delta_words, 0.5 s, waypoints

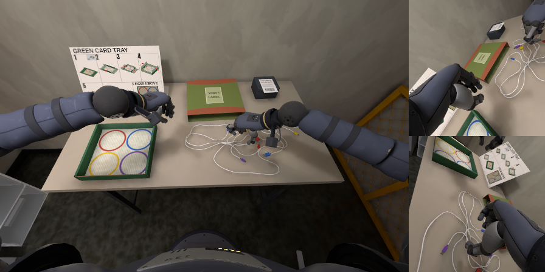R 136 534 375, -6 100 6, -87 -8 48, 35, tips 16 7 121, 17 71 108, 6 43 75, -10 40 66, -21 39 60. L -131 441 398, 9 99 15, -49 17 -85, 9, tips 15 -35 124, 21 -59 125, 4 -59 125, -12 -60 122, -27 -62 109. Base. Head 0 54. Camera 1464, 0 81 58, 100 0 0

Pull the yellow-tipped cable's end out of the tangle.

R left 86 down 94 near 20 tipnear 2 ccw 28 tipright 4 close 23t502520486i501492499m500500500r499499500l500500500 L right 0 open 1t500500500i500500500m500500500l500500500 B500500500
